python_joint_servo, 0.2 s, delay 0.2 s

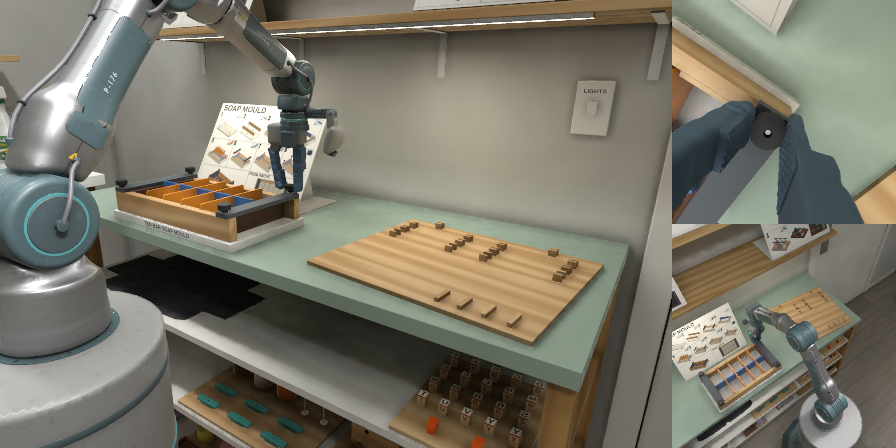R joints 12 30 89 0 60 165, 606 -118 99, 0 0 -100, 7 -100 0, 25. Torso joints 104. Base. Camera -398 -600 359, 89 34 -30, 35 -94 1
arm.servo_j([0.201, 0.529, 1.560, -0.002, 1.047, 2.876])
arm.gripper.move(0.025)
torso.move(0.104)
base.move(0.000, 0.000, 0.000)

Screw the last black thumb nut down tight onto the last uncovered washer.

arm.servo_j([0.203, 0.529, 1.557, -0.001, 1.051, 2.879])
arm.gripper.move(0.038)
